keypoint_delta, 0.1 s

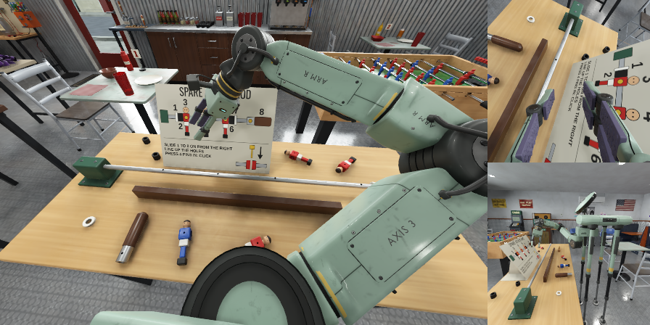R -130 278 392, -61 79 9, -19 -25 95, 44. Base. Camera 494, 0 74 68, 100 0 0

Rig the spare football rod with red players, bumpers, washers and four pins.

R430497505529516501519516499 B500500500
